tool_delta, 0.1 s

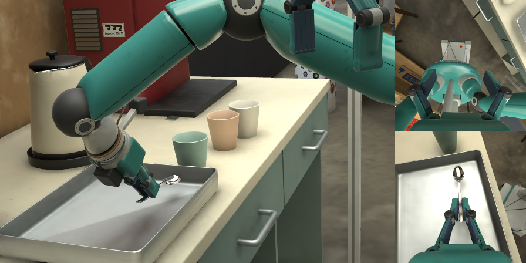R -117 429 1049, 33 76 56, 86 0 -51, 7. L 122 138 628, 0 100 0, -40 0 92, 96. Camera 482, -2 30 95, 100 7 0

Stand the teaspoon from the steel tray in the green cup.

R541498470499478501493 L499500500500500500500
